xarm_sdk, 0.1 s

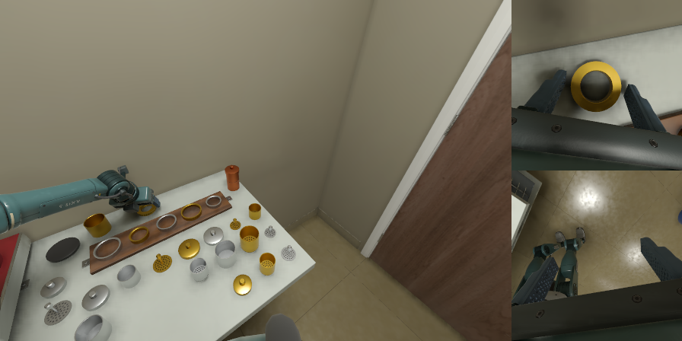R 358 -400 384, 0 0 -100, 0 -100 0, 110. L 575 459 27, 45 13 -88, 28 -96 0, 78. Base. Camera 116 9 568, 79 8 -60, 11 -99 0
right.set_servo_cartesian([357.9, -400.5, 384.0, -179.9, 0.0, -0.1])
right.set_gripper_position(850)
left.set_servo_cartesian([574.6, 459.0, 27.1, -179.9, -27.8, 16.1])
left.set_gripper_position(600)
base.move(0.0, 0.0, 0.0)

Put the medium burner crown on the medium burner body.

right.set_servo_cartesian([357.6, -400.7, 383.9, -179.9, 0.0, -0.1])
left.set_servo_cartesian([575.1, 458.1, 22.8, -179.9, -27.9, 16.1])
base.move(-0.1, 0.1, 0.0)
